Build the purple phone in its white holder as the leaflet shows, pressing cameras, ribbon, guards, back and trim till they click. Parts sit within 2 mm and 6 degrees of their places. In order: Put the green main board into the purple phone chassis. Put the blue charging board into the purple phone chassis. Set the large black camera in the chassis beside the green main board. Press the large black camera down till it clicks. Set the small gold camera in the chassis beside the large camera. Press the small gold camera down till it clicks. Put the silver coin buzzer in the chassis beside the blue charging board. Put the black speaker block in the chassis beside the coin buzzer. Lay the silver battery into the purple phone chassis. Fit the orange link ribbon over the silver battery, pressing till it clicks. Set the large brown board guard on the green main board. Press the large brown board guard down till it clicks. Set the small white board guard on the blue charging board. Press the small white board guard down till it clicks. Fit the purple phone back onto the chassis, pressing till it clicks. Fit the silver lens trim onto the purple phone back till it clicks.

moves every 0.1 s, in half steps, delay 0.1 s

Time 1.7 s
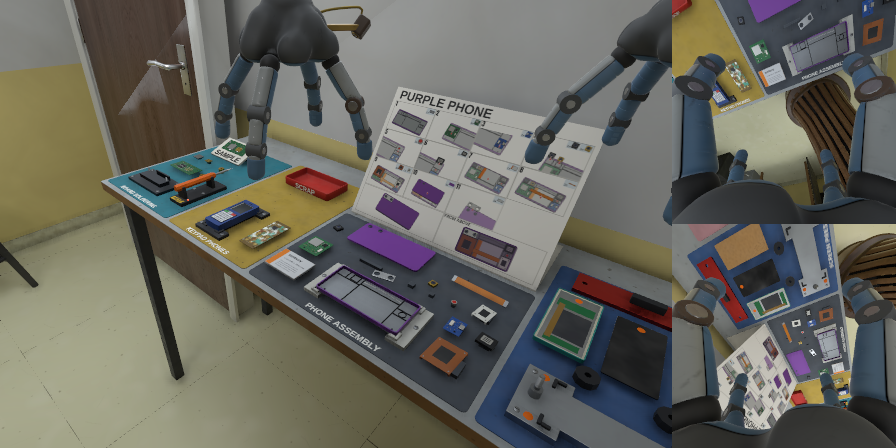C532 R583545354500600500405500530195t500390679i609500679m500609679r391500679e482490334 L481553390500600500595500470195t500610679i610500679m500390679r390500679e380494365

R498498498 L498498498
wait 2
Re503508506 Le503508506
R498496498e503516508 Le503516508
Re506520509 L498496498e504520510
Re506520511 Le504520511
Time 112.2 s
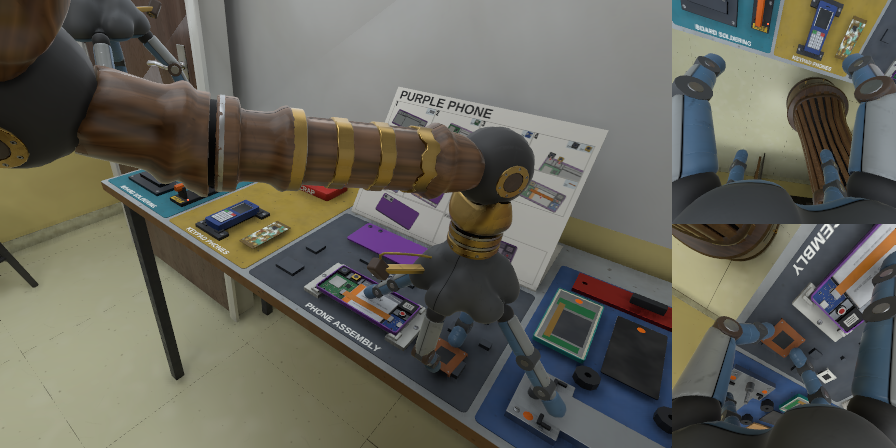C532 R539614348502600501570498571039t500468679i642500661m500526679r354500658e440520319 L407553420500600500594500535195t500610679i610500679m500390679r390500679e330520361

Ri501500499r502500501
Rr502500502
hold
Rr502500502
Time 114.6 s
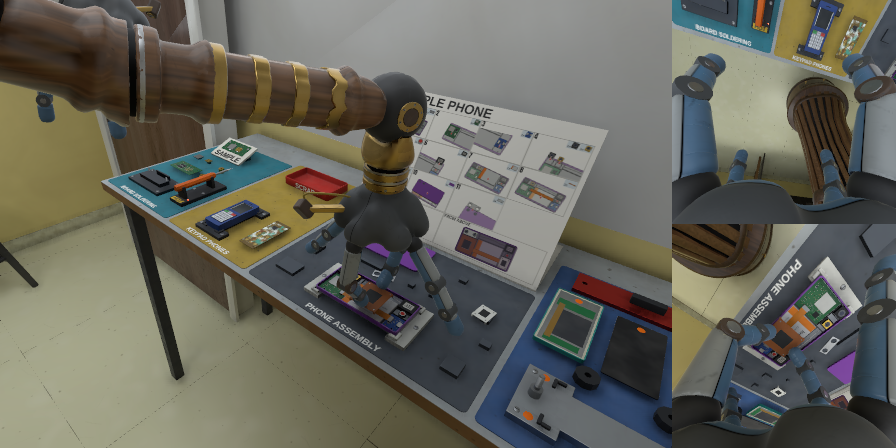C532 R512606373500600500566500575033t500471679i637500665m500524679r361500664e426508321 L407553420500600500594500535195t500610679i610500679m500390679r390500679e330520361

R444506550500496500500
R463510531
R480512516
hold
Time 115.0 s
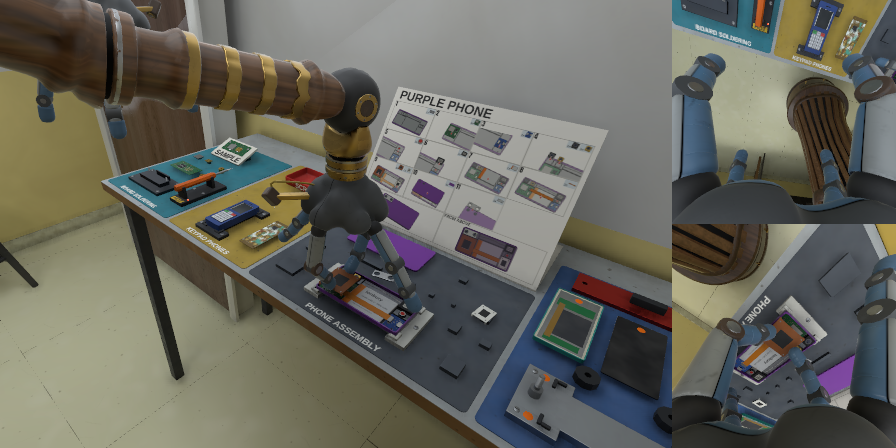C532 R501608383501600499565500576033t500471679i637500665m500524679r361500664e423504322 L407553420500600500594500535195t500610679i610500679m500390679r390500679e330520361

R500502500
hold
hold
hold
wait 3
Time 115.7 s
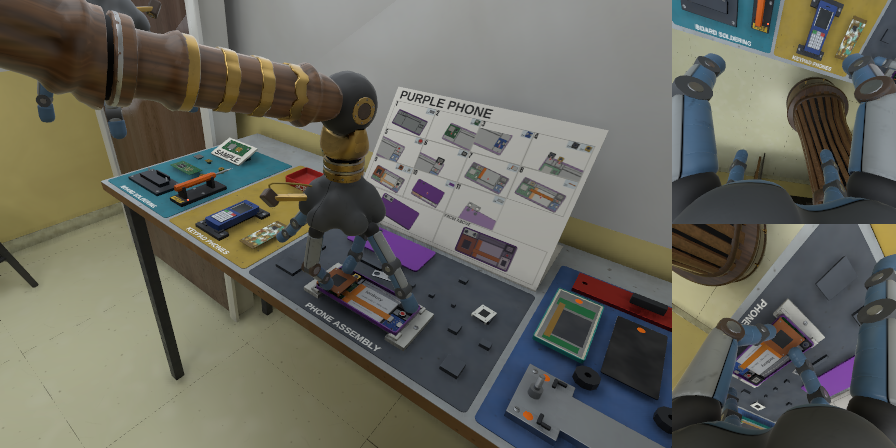C532 R500609383500600500565500576033t500471679i637500665m500524679r361500664e423504322 L407553420500600500594500535195t500610679i610500679m500390679r390500679e330520361

R504502499
R505508503500502502500
R503510504
R502508500500502500500
hold
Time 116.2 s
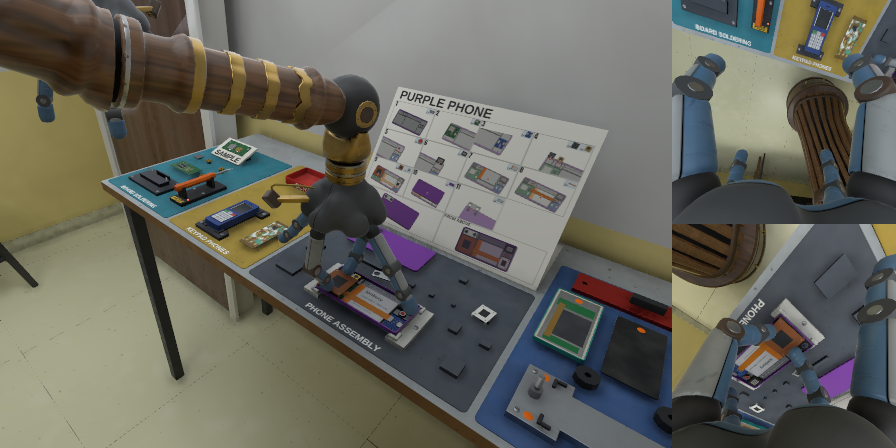C532 R501611384499600500565500576033t500471679i637500665m500524679r361500664e424505324 L407553420500600500594500535195t500610679i610500679m500390679r390500679e330520361

Ri505500496m500499499
Rm500501500r498500498
Rt500499500i507500493m500504500r495500496
R502500498m500506500r493500494
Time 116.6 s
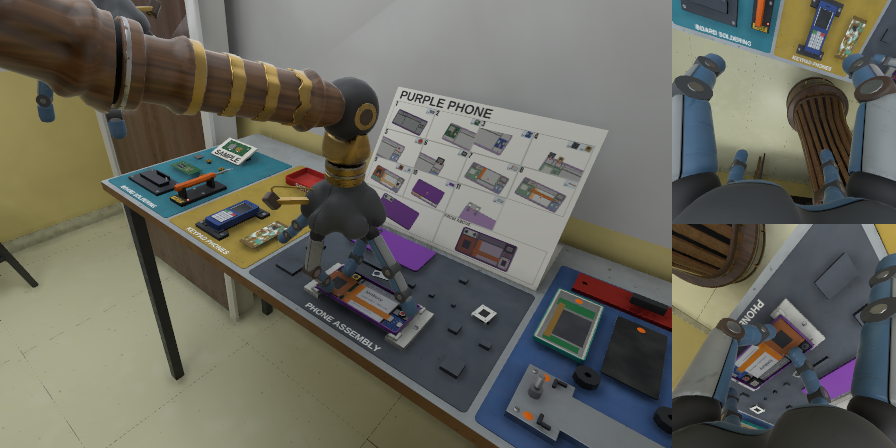C532 R501611384500600500566500575033t500471679i640500663m500524678r361500664e424505323 L407553420500600500594500535195t500610679i610500679m500390679r390500679e330520361

Ri505500496
hold
hold
Ri504500496
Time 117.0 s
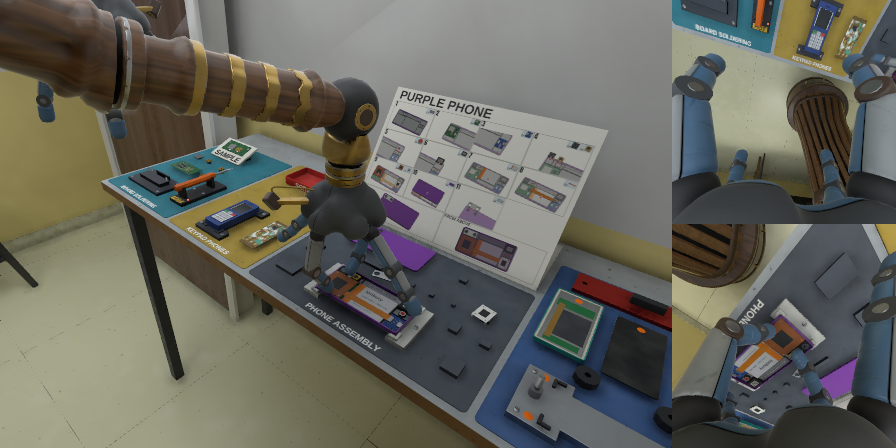C532 R501611384500600500566500575040t500470679i643500661m500529678r355500658e424505323 L407553420500600500594500535195t500610679i610500679m500390679r390500679e330520361

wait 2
R504494501502500500500i504500496
R507488505506500497500
R515490514509500492500
R522498521512500490500
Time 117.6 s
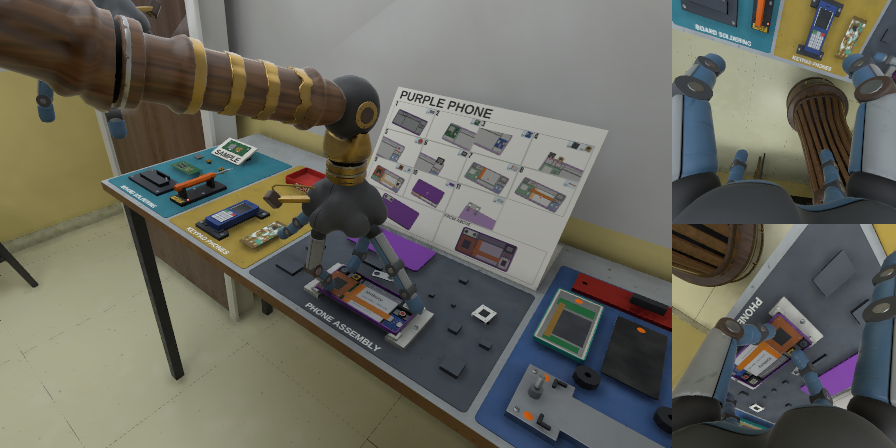C532 R502610385501600502566498575040t500470679i643500661m500530678r354500658e424505323 L407553420500600500594500535195t500610679i610500679m500390679r390500679e330520361

R517506515509500492500
R507514505
R502518500502500498500
R502528500
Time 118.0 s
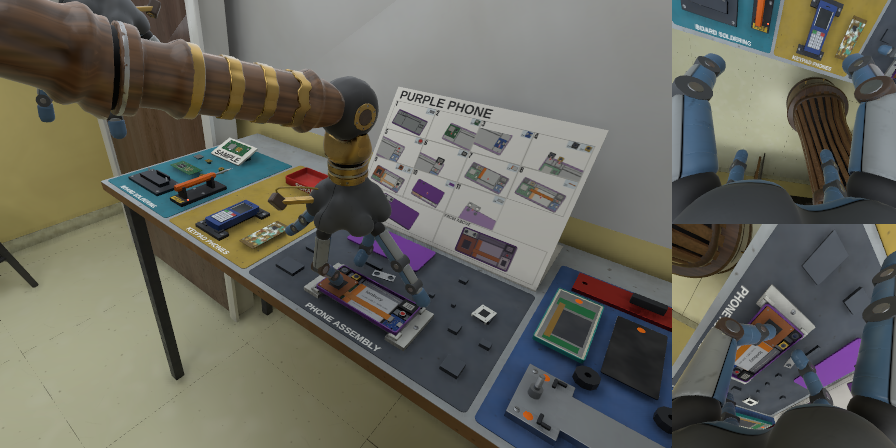C532 R505611388506600507566491575040t500471678i643500661m500530678r354500658e424506322 L407553420500600500594500535195t500610679i610500679m500390679r390500679e330520361

R504536501t500498502
R507538503
R507538505t500495505
Rt500493506
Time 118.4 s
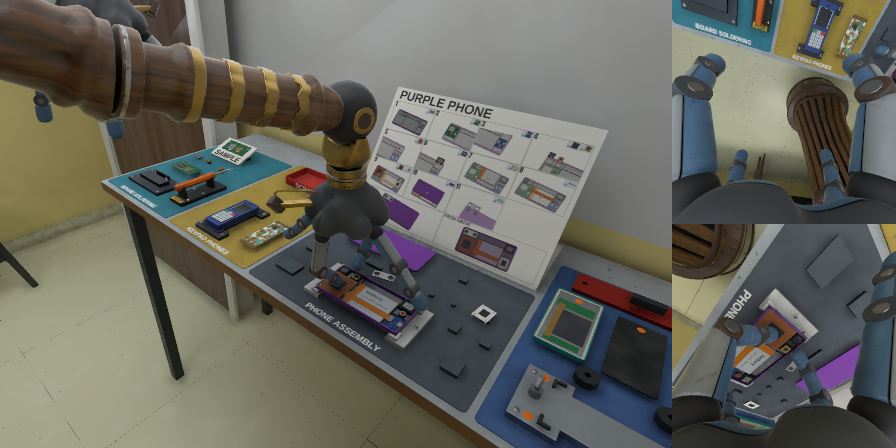C532 R504612387505600505566493575035t500475675i643500661m500530678r354500658e426507322 L407553419500600500594500535195t500610679i610500679m500390679r390500679e331520361

Rt500491507
R509534507507500495500t500490508
Rt500488509
Rt500488509
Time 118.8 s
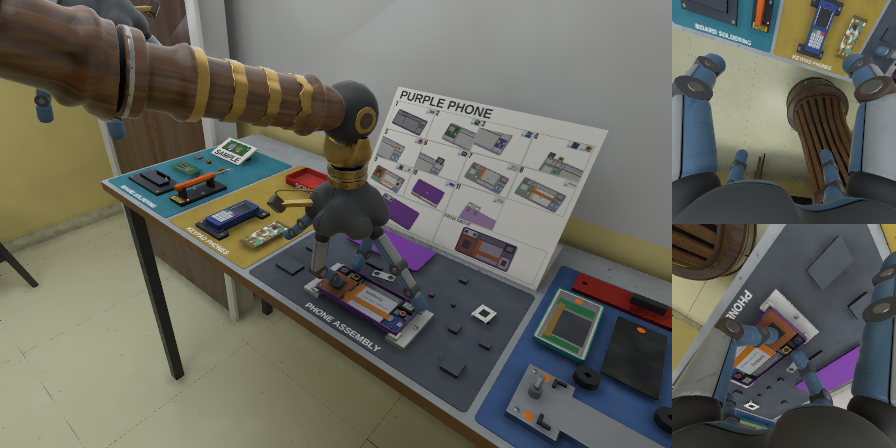C532 R504612387504600504566494575035t500475675i643500661m500530678r354500658e426507323 L407553419500600500594500535195t500610679i610500679m500390679r390500679e331520361

Rt500487509
R507526505t500486508
R507516505t500485508
R507506503t500486507
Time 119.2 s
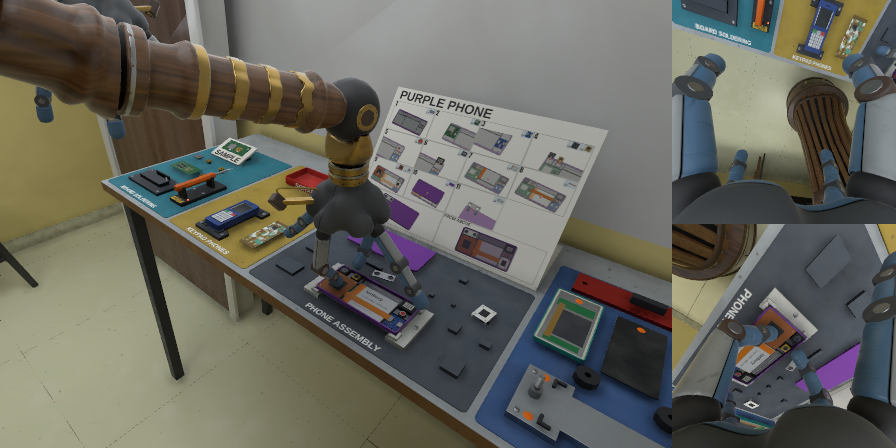C532 R504611388504600504566494575037t500473678i643500661m500530678r354500658e426506323 L407553419500600500594500535195t500610679i610500679m500390679r390500679e331520361

R504498499t500487505
R501494496
R503492491t500492502
R514490487t500496500
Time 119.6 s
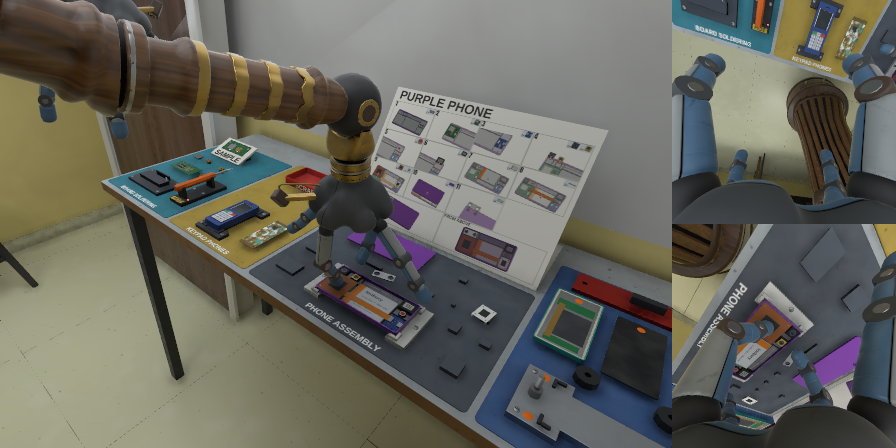C532 R506609389506600506566492575046t500464683i643500661m500530678r354500658e425506322 L408553420500600500594500535195t500610679i610500679m500390679r390500679e331520361

R534492484502502500500t500504498
R559494477498504502500t500509496
R578496472498506502500t500513496i503500497m500498500
R590496468498508502500t500512497m500493500
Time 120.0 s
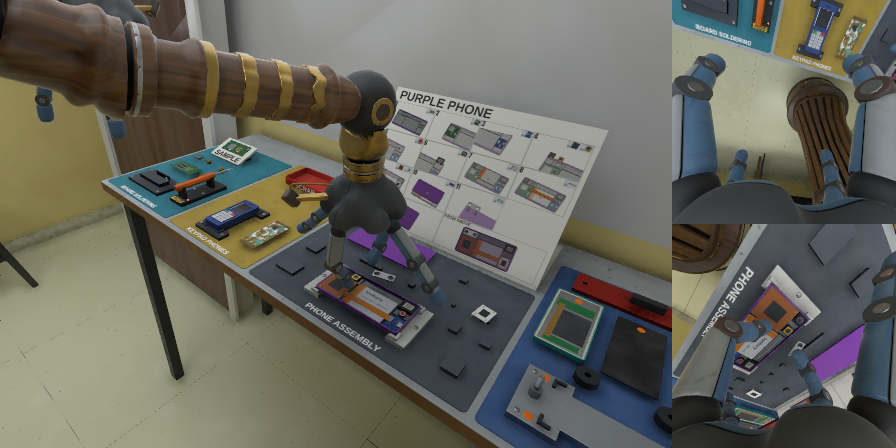C532 R512608386506600507567491574046t500465682i643500661m500530678r354500658e427508323 L407553420500600500594500535195t500610679i610500679m500390679r390500679e330520361

R594496467496508503500m500491501
R595498465496506503500t500506499m500495500
R593498463498506502500t500501500m500499500
R593496463498508502500t500502499i503500498m500497498r503500502
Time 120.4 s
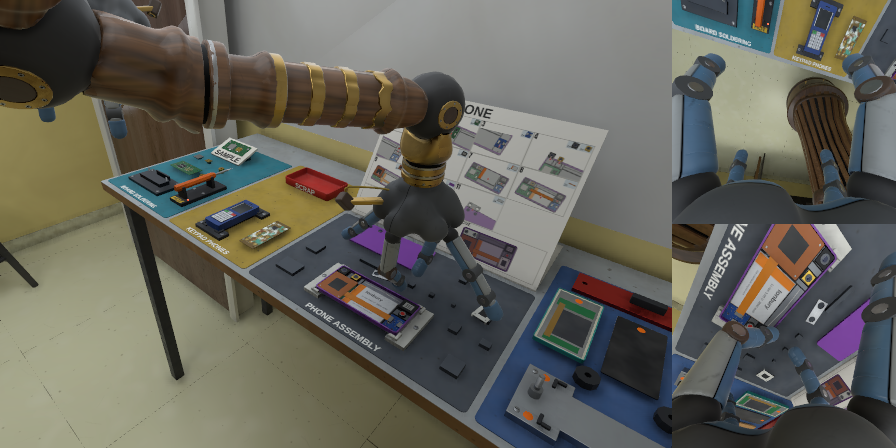C532 R533607379504600504571494571026t500477679i642500661m500523679r354500658e440514329 L407553420500600500594500535195t500610679i610500679m500390679r390500679e330520361

R593496465498508502500t500501500i504500496m500498500r499500500
R586498469498506502500i503500497m500497499r500500501e570518530
R574498473498504502500t500501500i498500501r503500503
R553498480498504502500t500501500i502500499m500500501r500500499
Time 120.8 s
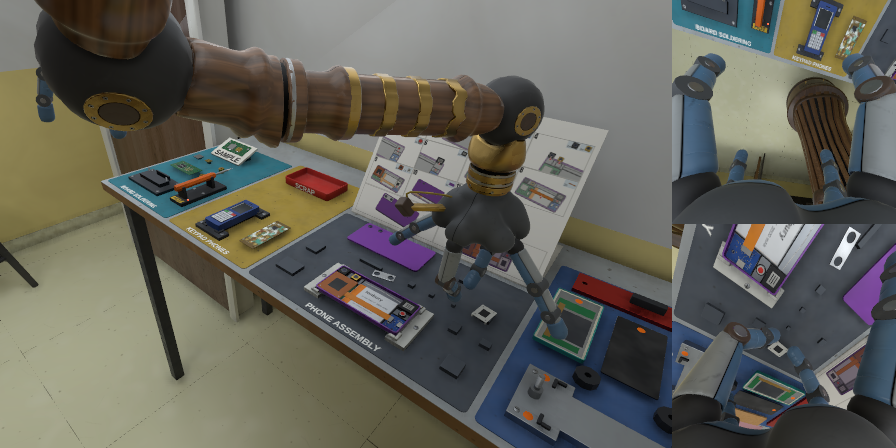C532 R552606372502600502574497567022t500479678i644500659m500521678r354500658e455518335 L407553420500600500594500535195t500610679i610500679m500390679r390500679e330520361

R534498486i501500500m500498499r500500499
R515498491i498500502m500498499r498500498
Ri500500499m500501500r495500496
R500500498i502500498r495500496
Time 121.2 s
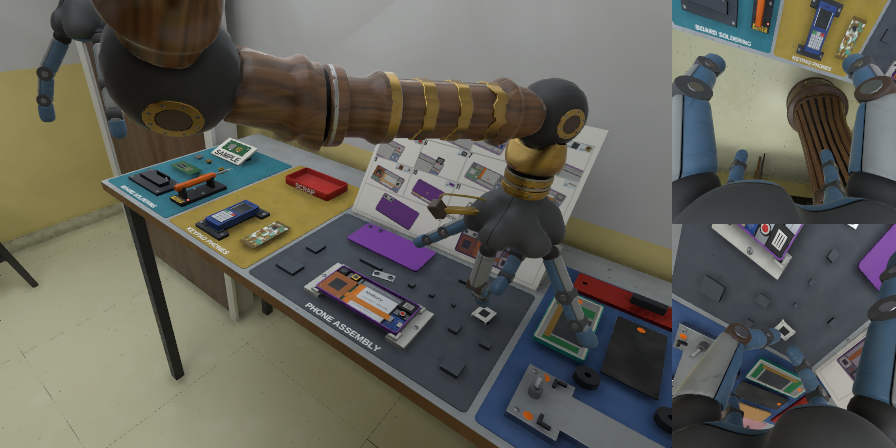C532 R561606369501600501576499566020t500480678i644500659m500519678r360500663e462520337 L407553420500600500594500535195t500610679i610500679m500390679r390500679e330520361

hold
Rr496500497
Ri505500496
hold
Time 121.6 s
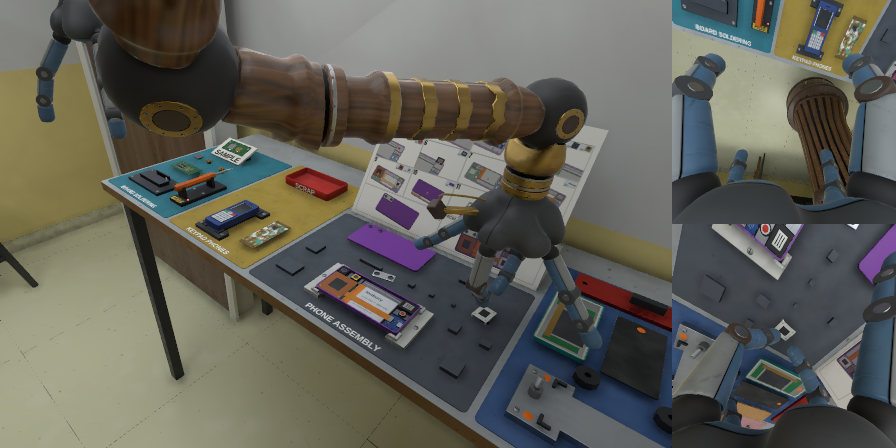C532 R560606369501600501576499566021t500480678i643500660m500521678r355500659e462520337 L407553420500600500594500535195t500610679i610500679m500390679r390500679e330520361

Ri502500498
hold
hold
R502514498
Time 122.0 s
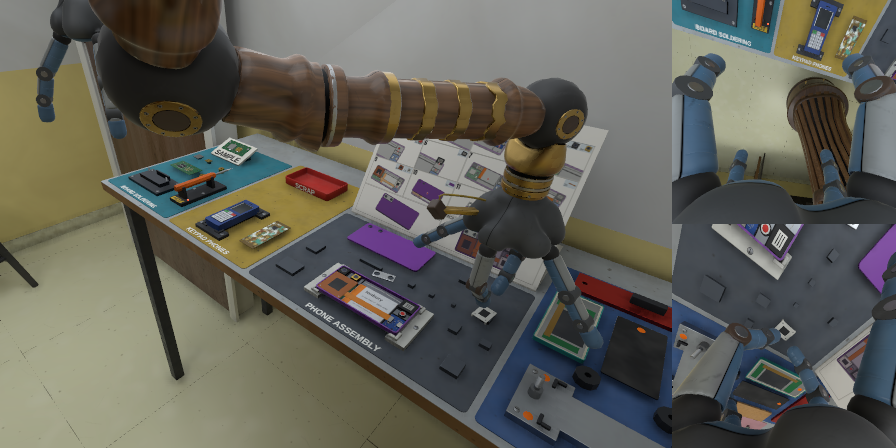C532 R560606369501600501576499565021t500480678i646500658m500521678r355500659e462520337 L407553420500600500594500535195t500610679i610500679m500390679r390500679e330520361

R502528498502500498500
R502528498
R500524498
R500520498
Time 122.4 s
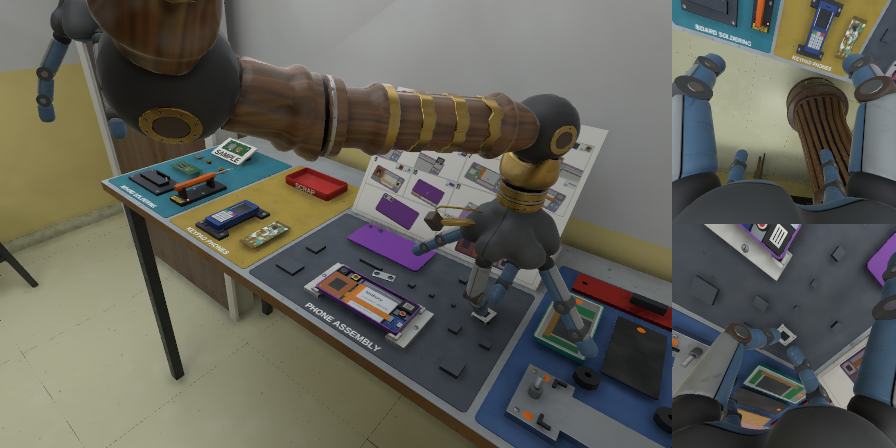C532 R560611369502600502576497565021t500480678i646500658m500521678r355500659e462521336 L407553420500600500594500535195t500610679i610500679m500390679r390500679e330520361

R502516498
R502510498
hold
hold
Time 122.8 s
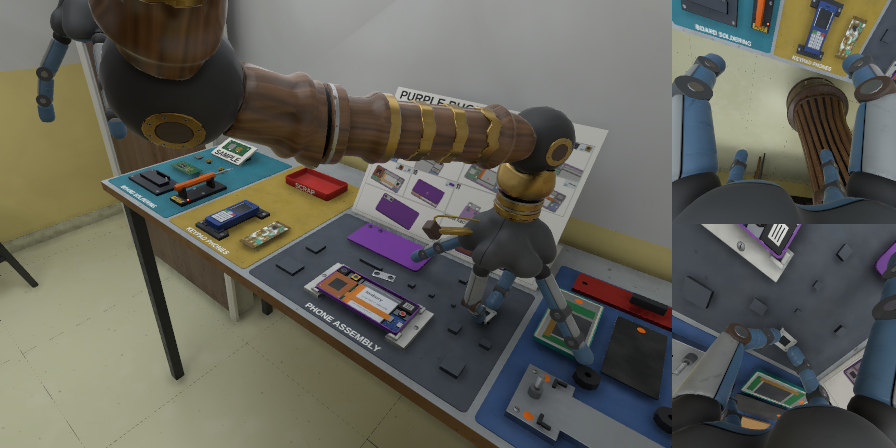C532 R560614369502600502576497566021t500480678i646500658m500521678r355500659e463522335 L407553420500600500594500535195t500610679i610500679m500390679r390500679e330520361

Ri499500501m500499500
Ri498500502r501500500
Ri497500503r501500501
Ri498500502
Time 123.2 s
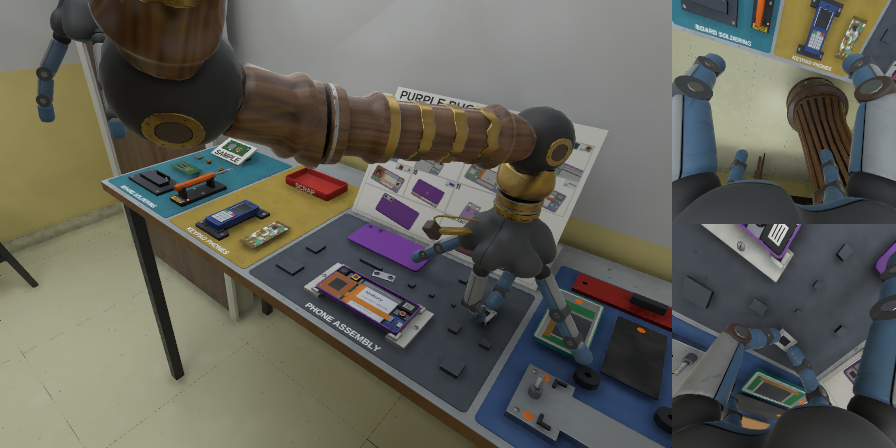C532 R560614369502600502576497565021t500480678i645500659m500520678r357500661e463522335 L407553420500600500594500535195t500610679i610500679m500390679r390500679e330520361

hold
Rr499500499
hold
Rt500501500
Rr501500501
R502498498r502500501
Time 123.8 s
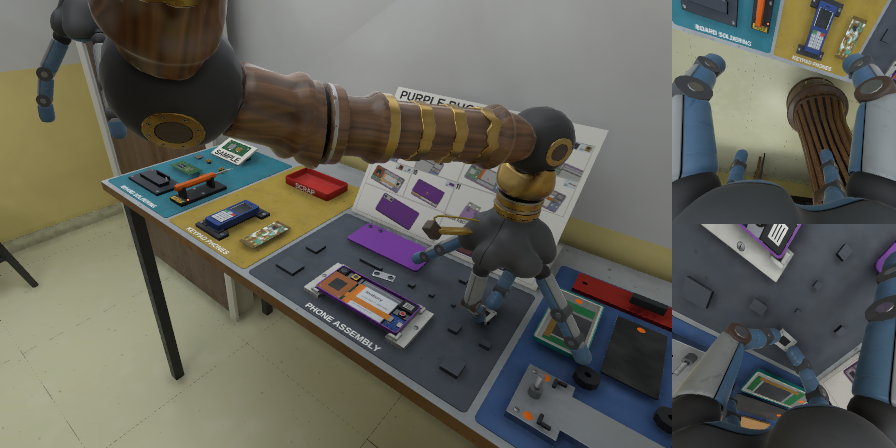C532 R560614369502600502576497565020t500480678i643500660m500520678r357500660e463522335 L407553420500600500594500535195t500610679i610500679m500390679r390500679e330520361

Rm500499500r501500501
R500498498r501500501
Ri499500500r502500501
Rt500501500i503500497m500499500r497500497
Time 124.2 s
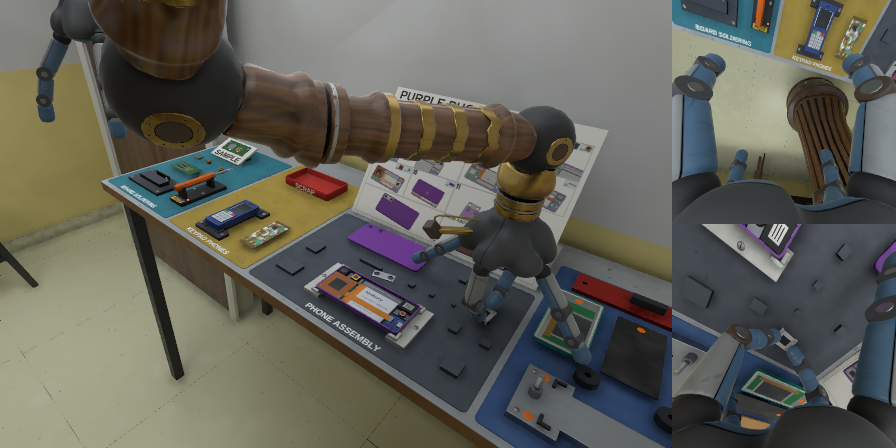C532 R560614369502600502576497565019t500481678i643500660m500519678r357500661e462522335 L407553420500600500594500535195t500610679i610500679m500390679r390500679e330520361

Rt500504501m500496501
R502500498r495500496
Rt500505500i501500499m500495500
R502498498t500502499i499500501m500497498r501500501
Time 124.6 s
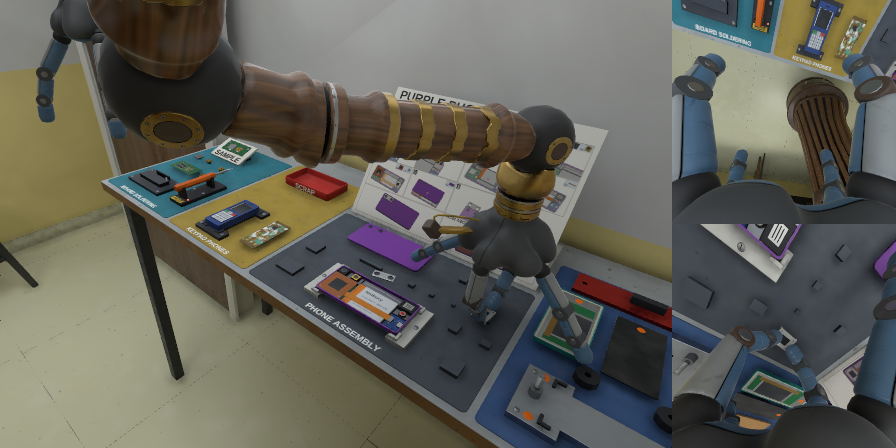C532 R560614369502600502576497565014t500484679i646500658m500517680r355500658e462522335 L407553420500600500594500535195t500610679i610500679m500390679r390500679e330520361

R502492498i497500503
R497484496t500500499i496500504r502500502
R479480494500498500500i496500503r502500502
R459480489500494500500i499500501
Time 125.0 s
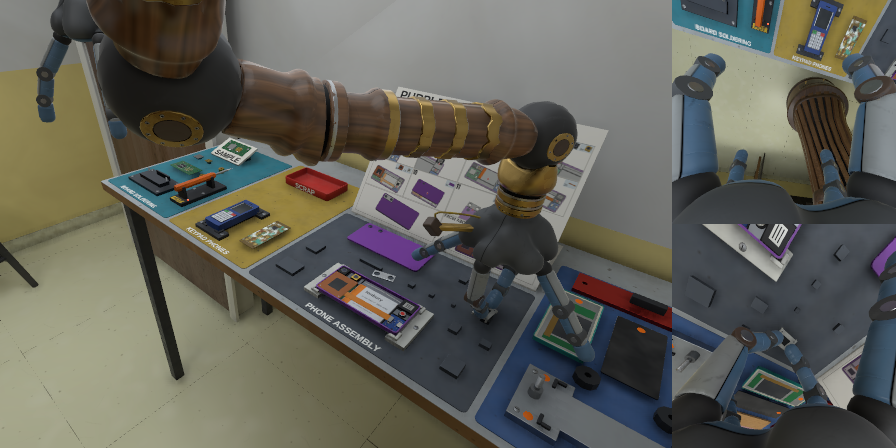C532 R560612369502600502576497565011t500485679i644500660m500515678r355500659e462522335 L407553420500600500594500535195t500610679i610500679m500390679r390500679e330520361

R434484485500492502500
R415492480498490502500i499500501
R403496480498490502500i499500500e422474471
R403498480496490503500
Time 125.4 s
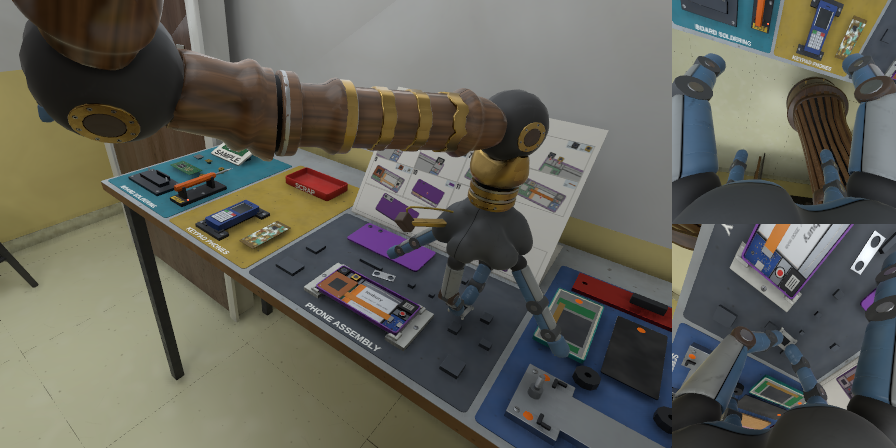C532 R547609367502600502572497570011t500484679i643500661m500515678r357500661e449519330 L407553420500600500594500535195t500610679i610500679m500390679r390500679e330520361

R409500481496490503500i499500500
R424502483496490503500i499500501
R445500487498492502500
R466500492
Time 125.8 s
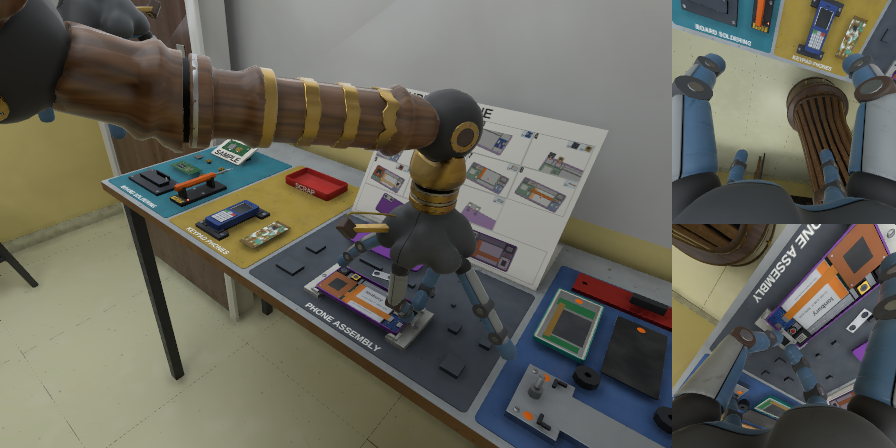C532 R527609363501600501566499575011t500484679i641500662m500515678r357500661e434513323 L407553420500600500594500535195t500610679i610500679m500390679r390500679e330520361

R485500495
hold
hold
hold
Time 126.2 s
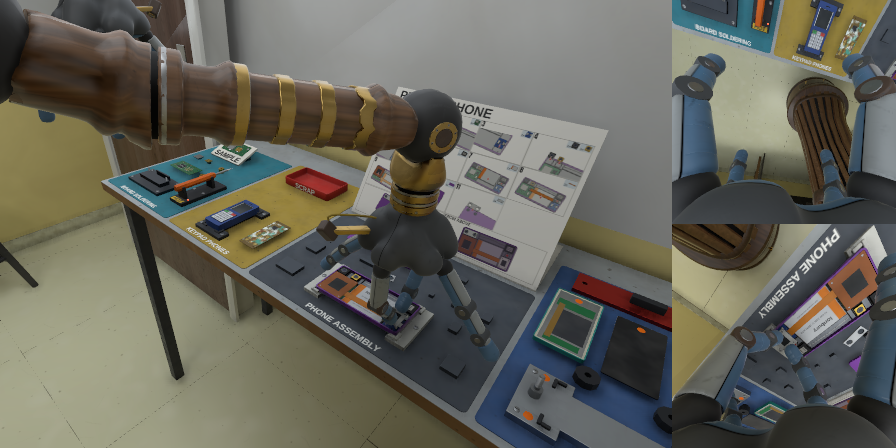C532 R522609362500600500565500576011t500484679i640500662m500515678r357500661e430512321 L407553420500600500594500535195t500610679i610500679m500390679r390500679e330520361

hold
hold
hold
R500504500500498500500
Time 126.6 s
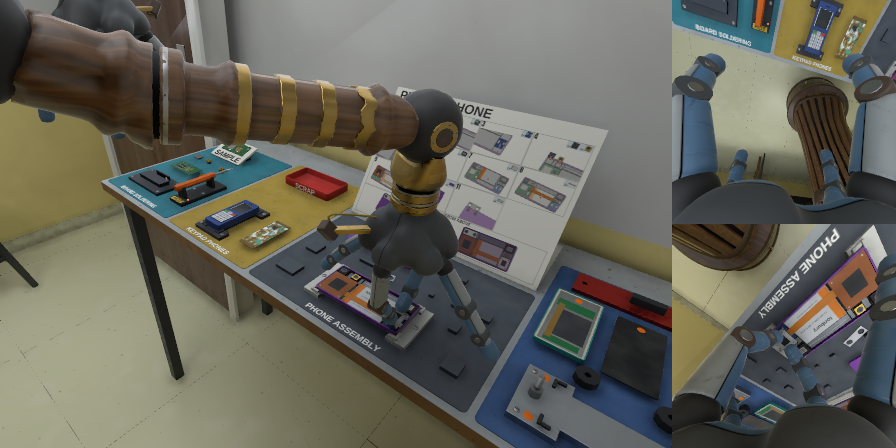C532 R522609362500600500565500576011t500484679i640500663m500515678r357500661e430512321 L407553420500600500594500535195t500610679i610500679m500390679r390500679e330520361

R500510500500496500500
R502510500
R502508498
R502504498
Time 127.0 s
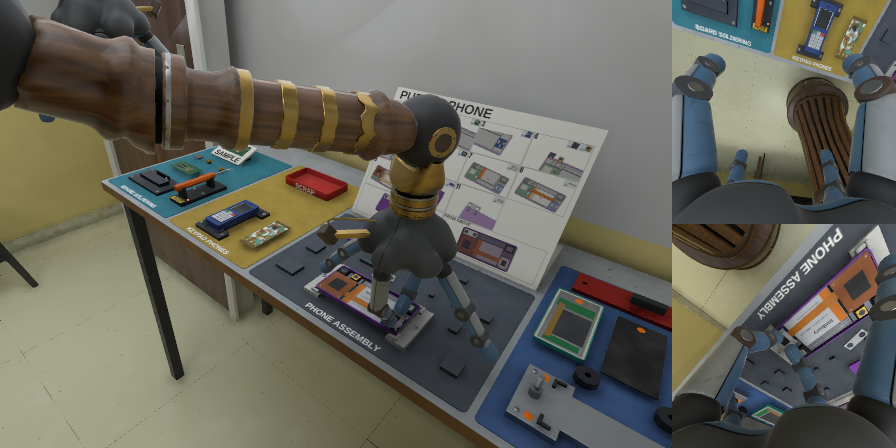C532 R522611362500600500564500577011t500484679i640500663m500515678r357500661e431513320 L407553420500600500594500535195t500610679i610500679m500390679r390500679e330520361

hold
R502500498t500499500i501500499m500500499r499500499
Rt500497500i504500497m500503500r498500498
Rt500496500i506500495m500505501r497500497
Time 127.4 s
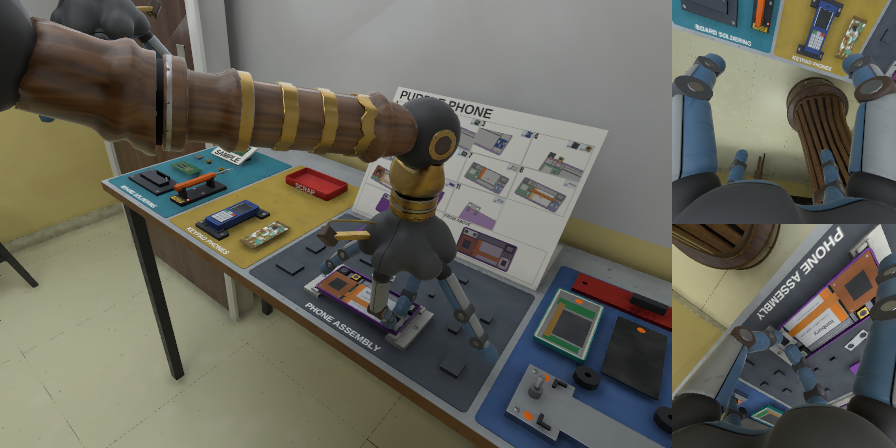C532 R522611362500600500564500577012t500484679i640500662m500516678r358500661e431513320 L407553420500600500594500535195t500610679i610500679m500390679r390500679e330520361

Rm500505501r495500496
Rt500498500
Rm500501500r497500497
hold
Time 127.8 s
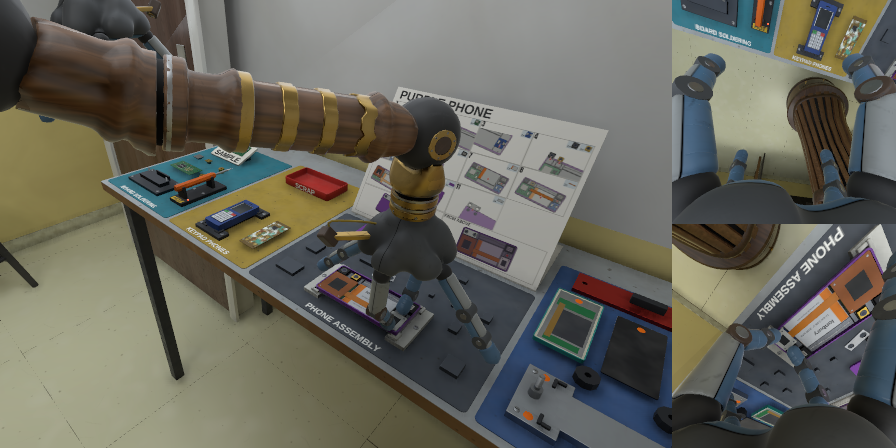C532 R522611362500600500564500577021t500480679i646500658m500521679r354500658e431513320 L407553420500600500594500535195t500610679i610500679m500390679r390500679e330520361

hold
R497496494498500502500
R492492489496500503500
R489494482493500505500
R486500478491500508500
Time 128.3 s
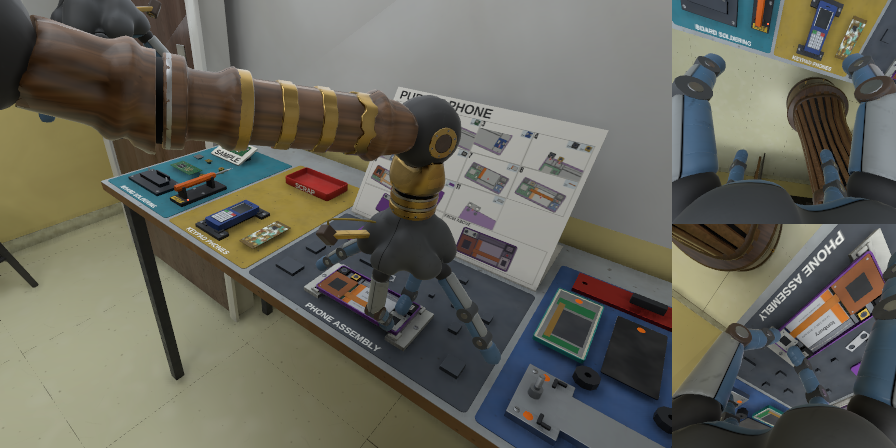C532 R521610361499600499564501577021t500480679i646500658m500521679r354500657e431512320 L407553420500600500594500535195t500610679i610500679m500390679r390500679e330520361

R491508485
R497516492
R499520496
R497528494
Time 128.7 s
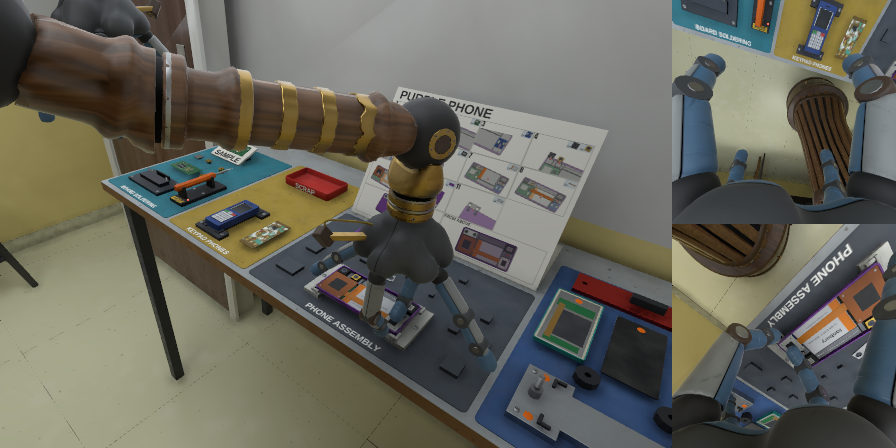C532 R519611359496600495564506577019t500480679i646500657m500518677r354500657e431512321 L407553420500600500594500535195t500610679i610500679m500390679r390500679e330520361

R497534492m500504503
R494536491m501506505
R494534489m501508507
Rm501510510
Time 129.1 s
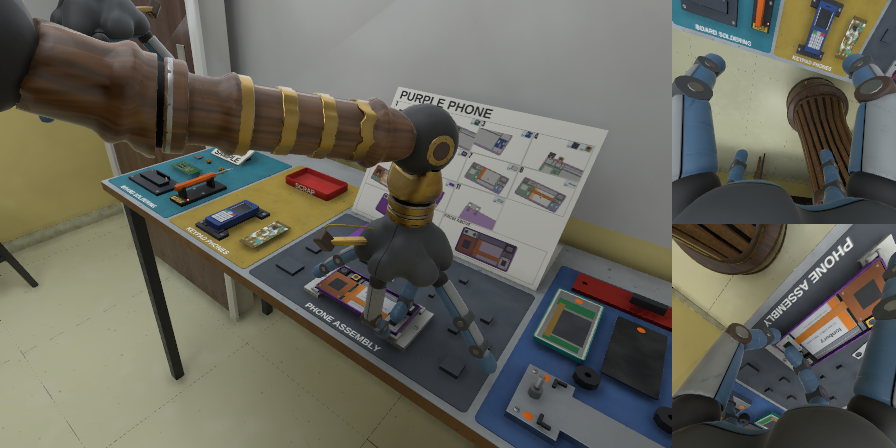C532 R520613360498600497564504577015t500480679i646500657m500514672r354500657e431513320 L407553420500600500594500535195t500610679i610500679m500390679r390500679e330520361

Rm501512511
Rm500514512
Rm500517513
Rm500519513
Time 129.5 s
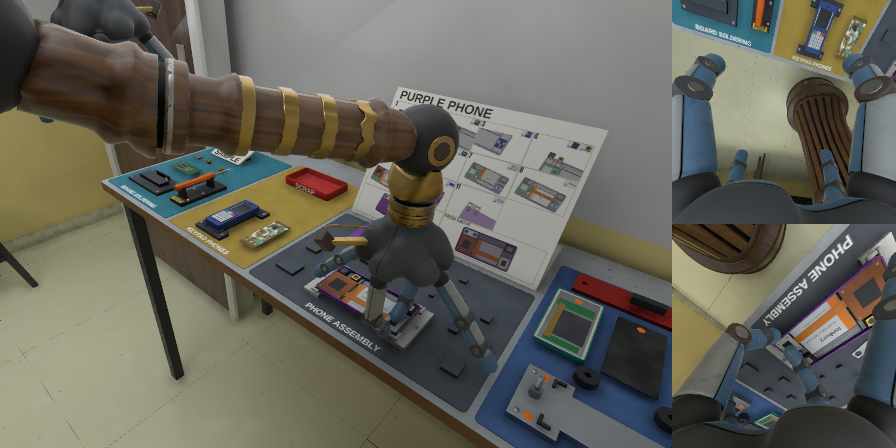C532 R521613360498600497564504577014t500480678i646500657m500513673r354500657e431513320 L407553420500600500594500535195t500610679i610500679m500390679r390500679e330520361

R489530486t500496501m500525514
R489522486m500527514
R492510487t500497500m500528513
R494502491m500528512
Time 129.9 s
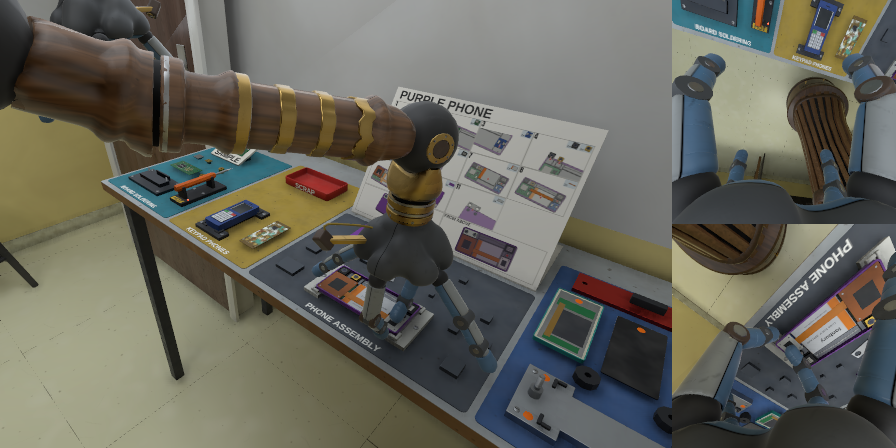C532 R520612359498600497564504577021t500476679i646500657m500517677r354500657e431513320 L407553420500600500594500535195t500610679i610500679m500390679r390500679e330520361

R497494494m500528510
R500490498m501527509
R503490504m501522506
R505492517m501514503
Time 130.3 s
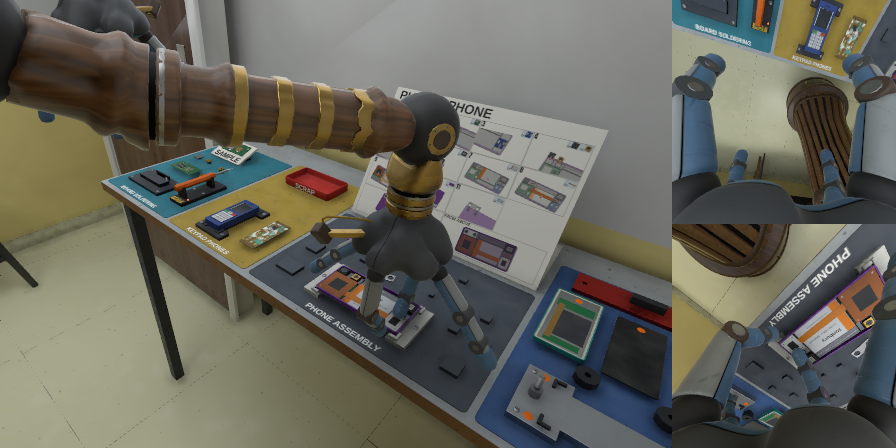C532 R519609358496600495564506577039t500476679i646500657m500535685r354500657e430512321 L407553420500600500594500535195t500610679i610500679m500390679r390500679e330520361

R506494535m500499498
R508494559502500500500m499484493
R512494579t500499500m499483493
R514494591502502498500t500493500m500494495
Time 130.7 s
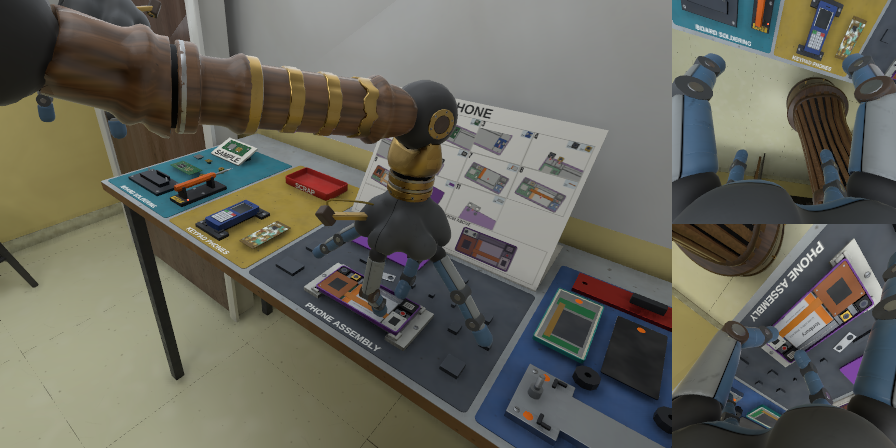C532 R520608369496600496564506577038t500476679i646500657m500533682r354500657e433511325 L407553420500600500594500535195t500610679i610500679m500390679r390500679e330520361

R515496597504502497500t500488500m500506498
R515496599506502497500t500484500m500514499
R513496597t500487500m500513500
R513496597506500497500e538484554
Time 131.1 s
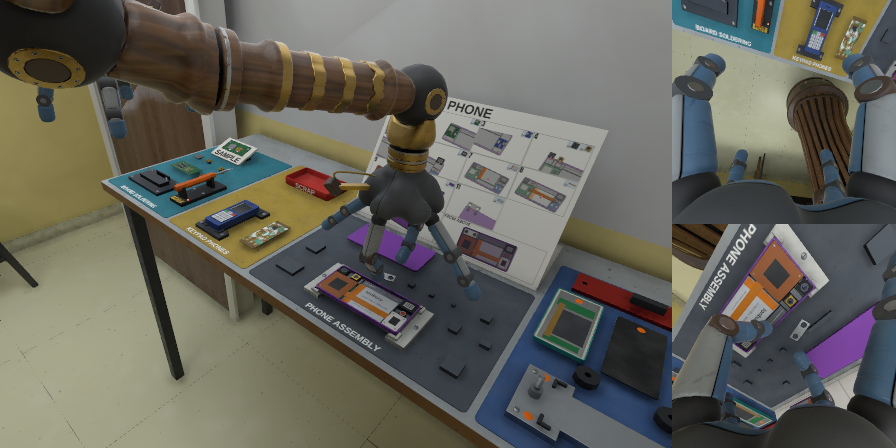C532 R523607390498600496565504576058t500461679i646500657m500538679r354500657e440510335 L407553420500600500594500535195t500610679i610500679m500390679r390500679e330520361

R513496597506500497500e540480554
R512494589506502497500e541482550
R511496577e538484542
R508496556
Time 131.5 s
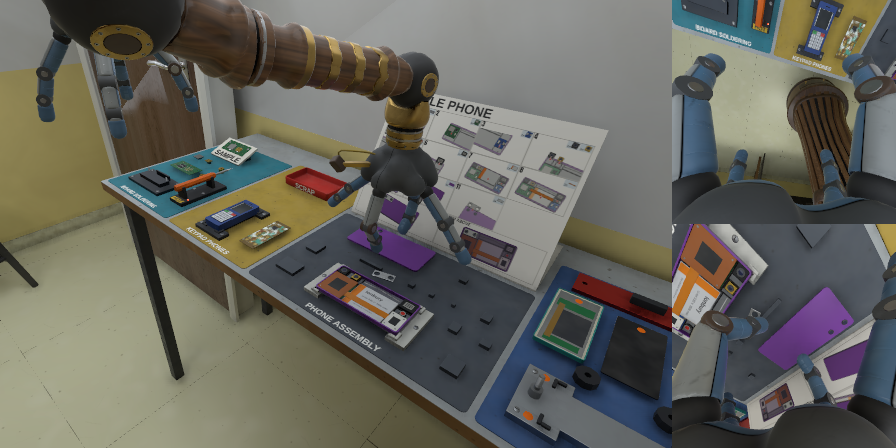C532 R526606411499600498566502575068t500456679i646500657m500544679r354500657e449506346 L407553420500600500594500535195t500610679i610500679m500390679r390500679e330520361

R506496533504500499500
R502498514
hold
R500500498
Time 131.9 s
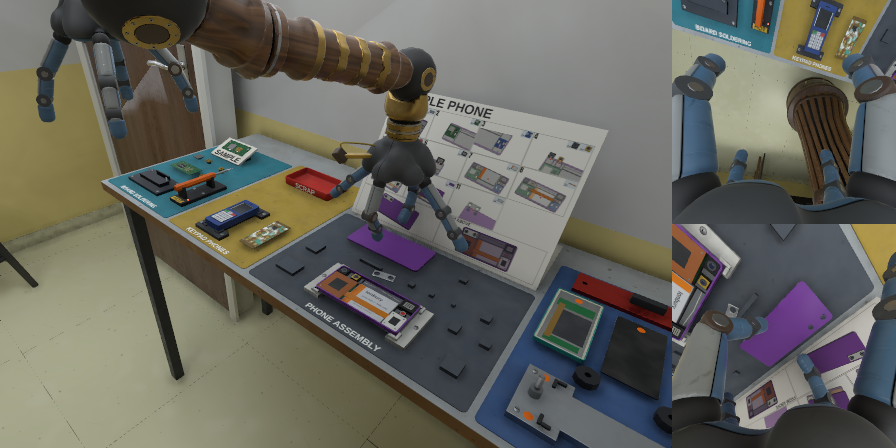C532 R527606418500600499566501576068t500456679i646500657m500544679r354500657e453505351 L407553420500600500594500535195t500610679i610500679m500390679r390500679e330520361

hold
hold
hold
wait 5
R503512495
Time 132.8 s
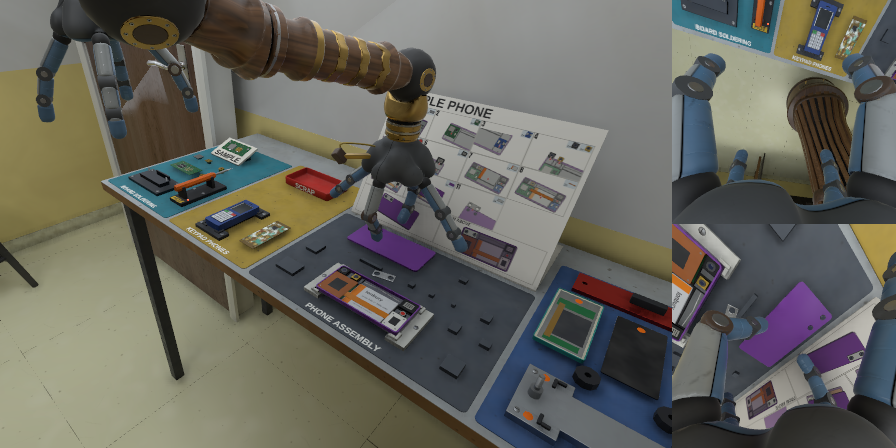C532 R527606418500600500566500576068t500456679i646500657m500544679r354500657e453505351 L407553420500600500594500535195t500610679i610500679m500390679r390500679e330520361

R507524493
R507528491502498500500
R503524493502498500500
R501520496
